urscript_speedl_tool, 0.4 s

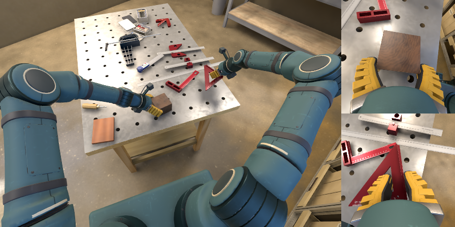R 244 646 684, -38 82 43, 75 0 66, 23. L -76 685 495, 59 74 33, 49 0 -87, 74. Camera 731, 0 84 55, 100 0 0

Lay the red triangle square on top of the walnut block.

speedl(in_tool([0.009, -0.021, 0.001, 0.03, 0.00, -0.06]), a=5) # right
rq_move(211) # right
speedl(in_tool([0.000, 0.000, 0.000, 0.00, 0.00, 0.00]), a=5) # left
rq_move(74) # left
